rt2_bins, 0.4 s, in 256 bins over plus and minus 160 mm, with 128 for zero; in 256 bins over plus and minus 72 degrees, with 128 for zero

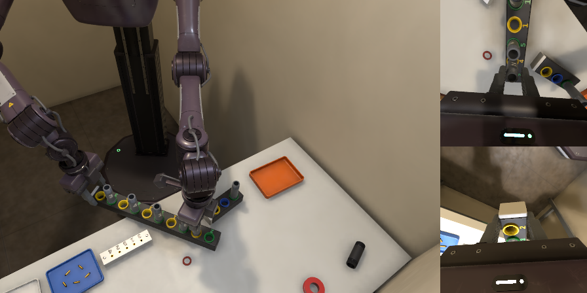R 550 -1 31, 8 23 -97, -94 34 0, 45. L 657 288 101, 0 -1 -100, -93 37 0, 26. Camera 1006 301 820, -64 5 -77, -1 100 7

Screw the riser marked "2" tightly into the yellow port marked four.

0 128 128 128 128 128 128 174 128 128 128 128 128 143 255
